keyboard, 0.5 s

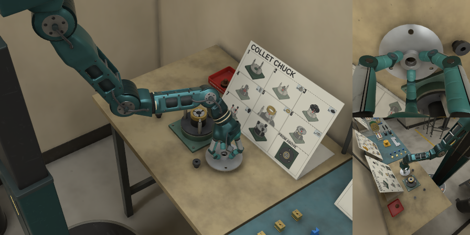R 148 1221 1072, 0 100 0, -89 0 46, 34, tips 0 -26 152, 21 12 152, -22 13 152. Base. Camera 2101, -1 70 71, 100 1 0

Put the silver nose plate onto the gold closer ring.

> a19 r93 w32 x15
